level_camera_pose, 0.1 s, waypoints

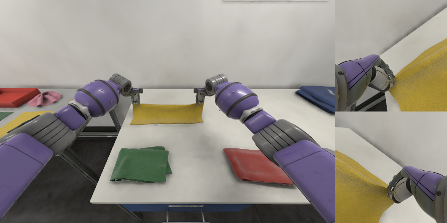R 191 406 556, 0 100 6, -1 -6 100, 2, tips 17 41 122, 21 58 125, 4 58 125, -13 54 121. L -186 406 555, 0 100 6, 0 6 -100, 2, tips 16 -41 123, 20 -58 125, 4 -57 125, -12 -52 122. Base. Head 0 40. Camera 1288, 0 65 76, 100 0 0
R548601389500600506499494600002t500500500i500500500m500500500r500500500 L453601389500600506500506400002t500500500i500500500m500500500r500500500 B500500500 E500500

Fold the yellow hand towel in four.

R548594386500600502501498600000t501512495i499490496m500495498r500501500 L453594385500600502499502400000t501485494i500512496m500505498r500499499 E502500
